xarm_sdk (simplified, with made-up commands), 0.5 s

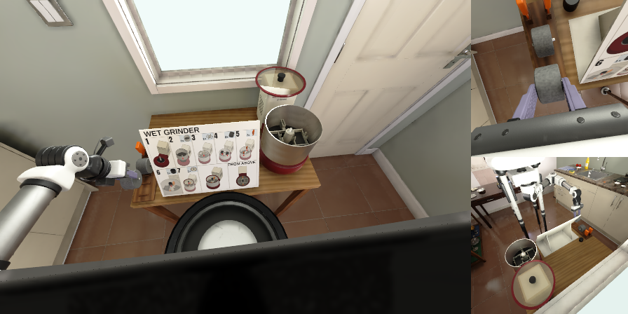R 523 362 908, 26 0 -96, 1 -100 0, 44. Base. Head -6 58. Camera 238 -7 1433, 52 -6 -85, -11 -99 0
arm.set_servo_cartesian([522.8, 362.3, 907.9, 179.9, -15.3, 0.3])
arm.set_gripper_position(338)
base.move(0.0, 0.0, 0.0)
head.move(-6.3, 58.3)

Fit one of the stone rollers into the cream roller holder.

arm.set_servo_cartesian([522.6, 361.4, 922.4, 179.8, -15.4, 0.4])
arm.set_gripper_position(261)
base.move(0.0, -0.1, 0.0)
